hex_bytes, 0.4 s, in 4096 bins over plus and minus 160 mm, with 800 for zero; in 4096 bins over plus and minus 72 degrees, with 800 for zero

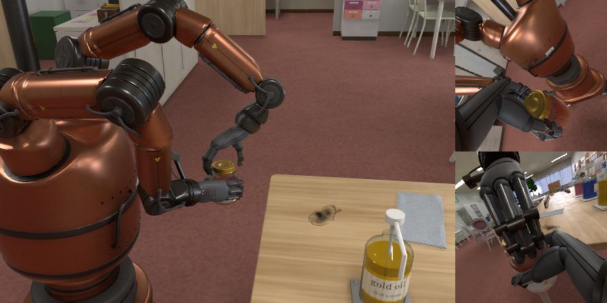R -22 591 1004, 28 34 90, 95 1 -30, 63, tips 10 1 105, 18 80 107, 3 74 106, -12 77 103. L -23 541 996, -2 100 1, 97 2 24, 73, tips 22 1 104, 15 -85 105, 2 -83 105, -10 -77 103. Camera 664, -1 45 89, 100 3 0

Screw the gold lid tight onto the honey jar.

7FE8048058078047FE65580080080080080080080080080080080080080A8017BC8008008001147CC7CA80981284880F8068508057F37FC7F7
